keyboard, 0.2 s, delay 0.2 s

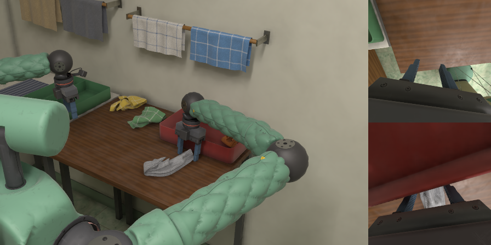R 29 890 1364, -7 99 -9, 78 0 -63, 67. L -420 752 1434, 7 100 5, 59 0 -81, 50. Camera 903, 1 48 88, 100 -2 0

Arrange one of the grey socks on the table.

R> x13
